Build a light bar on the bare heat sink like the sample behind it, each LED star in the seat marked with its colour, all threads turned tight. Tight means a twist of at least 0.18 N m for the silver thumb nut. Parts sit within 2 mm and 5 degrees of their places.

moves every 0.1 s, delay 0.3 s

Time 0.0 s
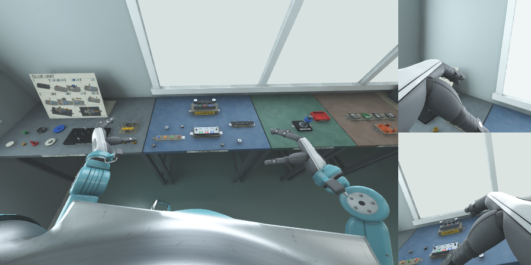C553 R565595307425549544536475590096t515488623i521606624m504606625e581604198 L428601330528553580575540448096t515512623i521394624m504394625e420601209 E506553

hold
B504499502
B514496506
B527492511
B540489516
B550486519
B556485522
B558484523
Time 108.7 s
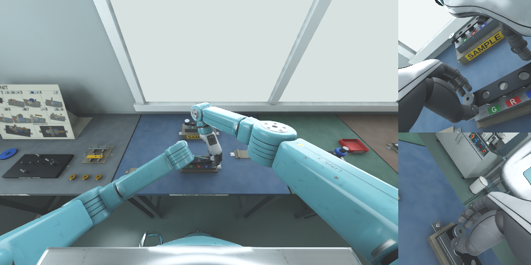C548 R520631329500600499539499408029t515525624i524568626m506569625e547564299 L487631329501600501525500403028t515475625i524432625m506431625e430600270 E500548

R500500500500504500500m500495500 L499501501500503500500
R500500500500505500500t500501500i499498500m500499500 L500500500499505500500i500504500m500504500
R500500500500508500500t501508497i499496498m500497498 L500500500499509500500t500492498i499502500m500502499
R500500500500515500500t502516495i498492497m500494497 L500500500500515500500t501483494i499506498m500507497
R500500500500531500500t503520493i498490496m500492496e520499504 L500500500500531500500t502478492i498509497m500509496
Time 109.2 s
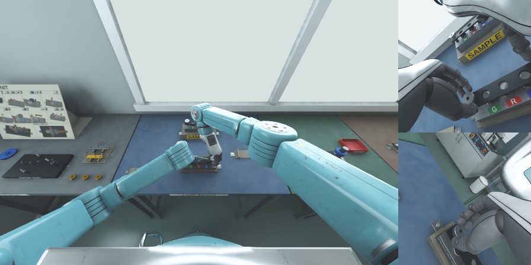C548 R520632329500600500537500407022t515528625i524564626m506566626e548564299 L487632329500600501523501403022t515471625i524435625m506435625e430600270 E500548

R500500500500546500500t504525491i498486496m500489496 L500500500500547500500t501481493
R500500500500553500500t504527489i498485494m499489495e552507502 L500500500500554500500t501480493i498511497m500511496
R500500500500554500500t504525491i498485495m499489496 L500500500500555499500t501478492i499512496m500512495
R500500500500553500500t503518494i498489497m499493498 L500500500499553499500
R500499500500552501500t502516495i498490497m500494498 L501500499499551499500t501479493i499510497m500511496
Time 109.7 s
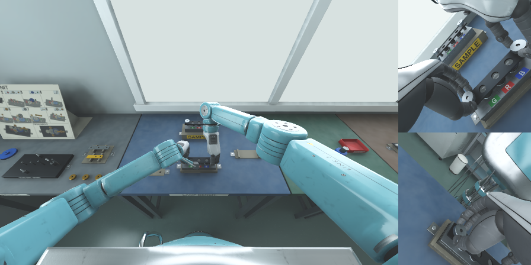C548 R520632329500600500483500401017t514531623i524563625m506563624e562566300 L487632329499600500468500405017t516468624i523436625m506436625e413593272 E500548

R500499500500550501500t502515496i498491498m500496499 L501500499499550499500t501480493i498509497m500510496e496470524
R500500500500548501500t502513497i498492498 L501499500500549499500t500482494i498508498m500509497
R499500500500548500500t502512497i498493498m500497499 L501499500500548500500t500483494i498507498m500508497
R500500500500548500500t502510497i498494498 L501499499500549500500t500484495i499507498m499507497
R499500500500548501500t502509497i499495498m500498499e526511478 L501500499499549500500t500486496i499506499m499507498
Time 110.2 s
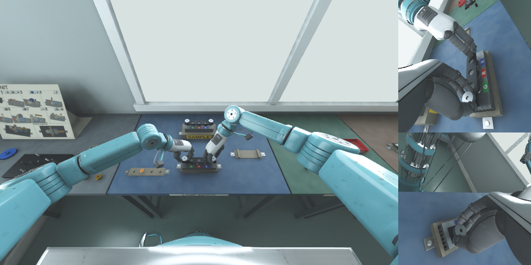C548 R520632329501600500410501457018t514530624i525563625m506563624e590572292 L487632329499600500404499471017t516469624i524437625m506436625e407578283 E500548

R499500499500548501500e514528472 L501500499499550500500i499506498m500506498
R499500499500550501500t502512497i499494498m500497499e500541467 L501499499500551500500t499487496
R499500500500553501500t503517495i499492498m500495498e490541469 L501499499500553500500t499487496i499505498
R499500501500555500500t504520493i498490497m500493497 L501500498500555501500t499488497m500505498
R499500501500555500500t504520493 L501500498500556501500
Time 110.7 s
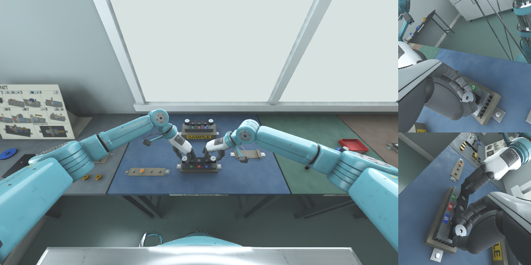C548 R520632329501600500409501542019t514529624i524563625m506563624e601582278 L487632329500600501418500557017t516469624i524436625m506436625e426573295 E500548

R500500501501556500500t504520494i498490497m500492497 L501499499499557501500t499486496m500506498e558481506
R500500501501556500500t504519494m500493498 L501499499500557501500e549481503
R500500500500552499500 L500499499500552501500m500505498
R499499500500533499500t503518495i498491497m500494498 L500499498500533501500t499487496
R499500500500513499500t503516496i498492498m500495498 L500500498500513502500
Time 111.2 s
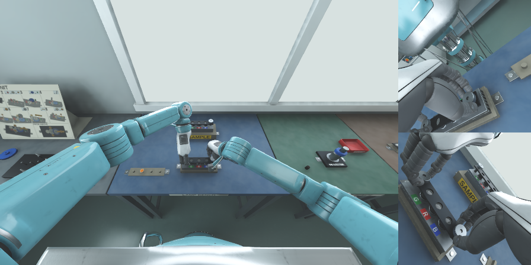C548 R520632329500600500476500597017t514530624i524562625m506563624e590596270 L487632329501600500493500600018t516470625i524436625m506436625e449566300 E500548

R500500500t503514496m500496498
Rt503513496i499494498
Rt502509498i499495499m500498499 Lt499490497i500503499m500504498
R500500500499498499500t500503500i500498500m500499500 L500500499499498500500t500497500i500501500m500501500
R500500500499495499500t499500500i500501500m500501500 L500499499499495500500t500501500i500499500m500499500
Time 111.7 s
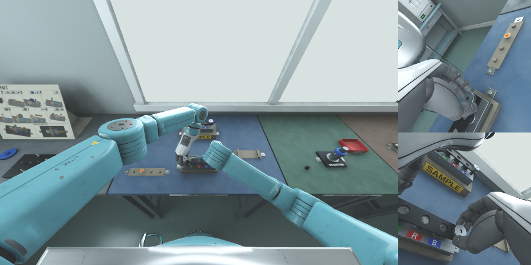C548 R520632329499600501526499597018t514530624i524562626m506562625e576601269 L487632329500600501542499591018t516470624i524436625m506436625e458563300 E500548

R499499500500489500500t500499500m500501500 L499498499500490500500t500501500i500499500m500499500
R499498500500481500500t500499500i500502500m500502500 L499498499500482500500t500501500i500498500m500498500
R500499500500468500500t500498500i500503500m500503500 L499499499500467500500t500501500i500497500m500497500
R500499500499455500500t500496500i500504500m500504500 L499500500500454500500t500502499i500497500m500497500e465505503
R500500500499449500500t500496499 L499500500500449500500i500499500
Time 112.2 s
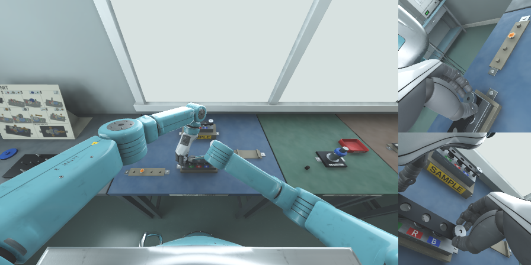C548 R520632329500600500517500598021t514528625i524564626m506564625e578600269 L487632329500600500535500594021t516472625i524435625m507435625e458563300 E500548

R499500500500447500500t500498499i500503499 L499500500500447500500t500503500
R500500499500447501500t501500500i500502500 L500500500500447500500t500502500m500499500
R500500500499447501500i500501500 L500500500500447499500t500501500i500499500e444511485
R501500501499448501500 L500500500500447499500
R500499501499448501500 L499500499500447499500
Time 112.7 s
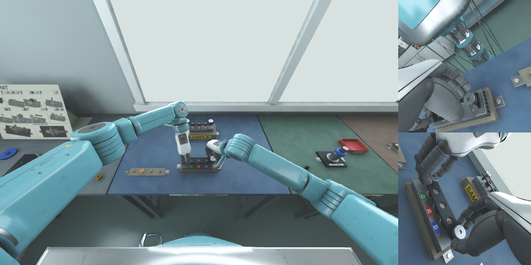C548 R520631329501600500442501582030t514524624i524568625m506568625e596591273 L487631329500600501458499591027t515474624i524433625m507432625e438567300 E500548

R500499500499450501500 L500500499500449499500
R499499500500451500500 L500500499500451499500e464500481
R499500500500452500500 L500501499500453499500e473504481
R499500500500453500500 L501500499500454499500e485521476
R500500500500453500500 L501500499500453499500e497537471
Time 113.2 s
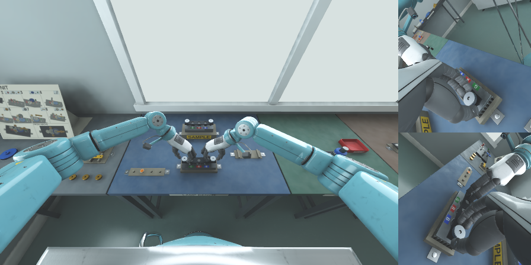C548 R520631329500600500400500501030t515524625i524569625m506568625e596579284 L487631329499600500401499517029t515475624i524432625m507431625e412571290 E500548

R500500500500451500500 L500500500500449499500
R500500500500448500500 L500500501500447500500
R500500500500447500500 L500500501500446500500
R500500500501448499500 L500500501501446500500
R500500500501448499500e453481503 L500500500501447501500
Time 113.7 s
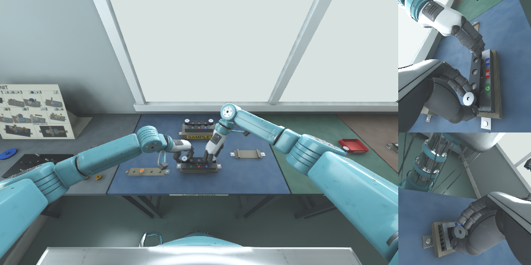C548 R520631329500600500436500423029t515524625i524569625m506568625e575572296 L487631329500600500424500435029t515475624i524432625m507431625e405582278 E500548

R500501501501454499500 L501501499500454501500
R501502501501467499500 L500502499500467501500
R500503500500481500500 L500503500500481501500
L500502500499492501500
hold
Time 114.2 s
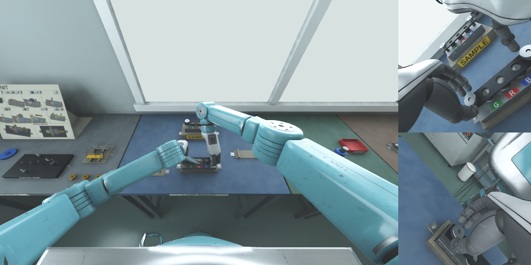C548 R520631329500600500524500403029t515524625i524569625m506568625e550563300 L487631329501600500508500400029t515475624i524432625m507431625e423596273 E500548

hold
hold
R501501501t500506500i500495500m500496501 L501500500t500495500i500503500m500505500
R502501501500502500500 L501500500500502500500
R502500501500504500500t500506500i500494500m500496500 L501500500500504500500i500503500m500505500
